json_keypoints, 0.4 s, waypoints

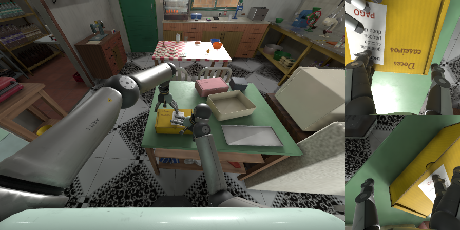R 522 -81 65, 20 22 -95, 64 71 30, 126, tips 0 -76 145, 23 102 129, 0 75 147, -23 102 129. L 676 40 88, -3 -4 -100, 4 100 -4, 126, tips 0 76 145, 23 -74 146, 0 -74 146, -23 -74 146. Base. Head 0 49. Camera 132 0 661, 66 0 -75, 0 -100 0
{"right": {"points": [497.5, -107.3, 179.8, 475.5, -132.5, 43.4, 568.3, -28.6, 87.4], "thumb": [0.0, -75.8, 145.3], "index": [23.0, 102.5, 128.9], "middle": [0.0, 74.6, 146.5], "ring": [-23.0, 102.4, 129.0]}, "left": {"points": [680.0, 44.6, 207.5, 678.7, 112.9, 84.8, 673.0, -32.9, 90.5], "thumb": [0.0, 75.6, 145.1], "index": [23.0, -73.9, 146.4], "middle": [0.0, -73.8, 146.4], "ring": [-23.0, -74.2, 146.1]}, "base": [0.0, 0.0, 0.000], "head": [-0.002, 0.850]}

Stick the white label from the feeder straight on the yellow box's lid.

{"right": {"points": [496.3, -107.8, 177.8, 474.1, -133.1, 41.4, 566.9, -29.1, 85.3], "thumb": [0.0, -75.7, 145.3], "index": [23.0, 101.8, 129.7], "middle": [0.0, 72.6, 147.1], "ring": [-23.0, 102.2, 129.2]}, "left": {"points": [678.6, 44.3, 203.3, 676.0, 115.2, 82.1, 671.5, -30.8, 84.7], "thumb": [0.0, 75.2, 145.0], "index": [23.0, -74.1, 146.3], "middle": [0.0, -74.1, 146.2], "ring": [-23.0, -67.5, 148.5]}, "base": [0.1, -0.1, 0.000], "head": [0.000, 0.849]}
